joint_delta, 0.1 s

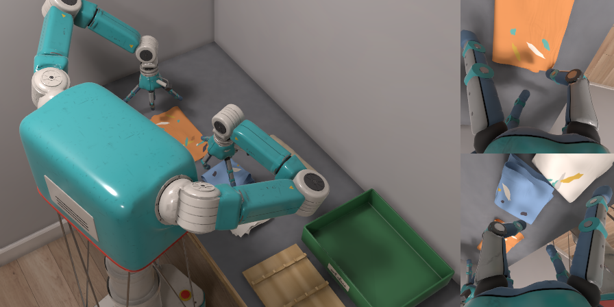R joints 62 37 -60 124 -106 93 110, 329 -71 143, 0 18 -98, -96 29 6, 50, tips 0 -32 123, 93 0 111, 0 31 123, -92 0 112. L joints 88 69 -110 107 -80 54 -85, 415 313 78, -7 -9 -99, -68 -73 11, 41, tips 0 27 123, 95 0 110, 0 -27 123, -95 0 110. Torso joints 435. Base. Camera -490 -829 1484, 49 43 -76, 67 -74 2

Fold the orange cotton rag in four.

R478564525528501484475501t500500500i503500497m500500500r497500497 L494487504479502487578501t500500500i502500498m500500500r499500499 B500500500
